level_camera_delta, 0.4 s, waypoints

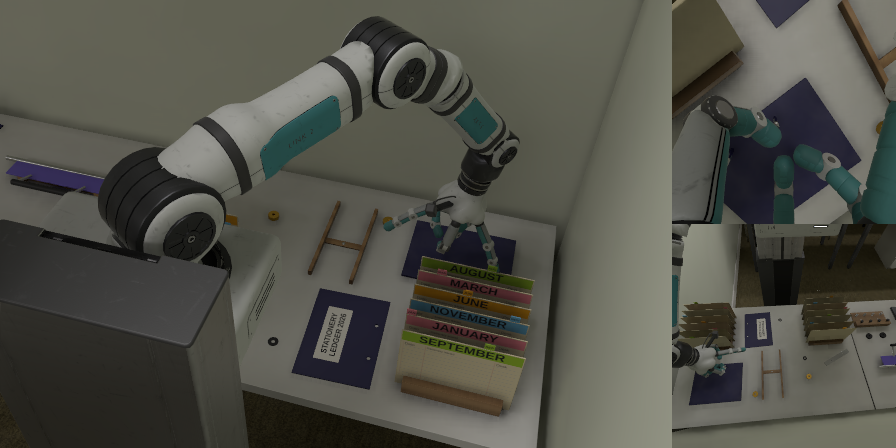R 236 1032 1024, -27 96 -6, 25 13 96, 18, tips 0 -18 132, 112 -36 129, 10 13 132, -10 13 132, -112 -36 129. Base. Camera 1135, 2 69 72, 100 -2 0

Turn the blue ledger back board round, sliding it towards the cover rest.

R501532500500500500501t500500500i500500500m500501500r500501500l500500500
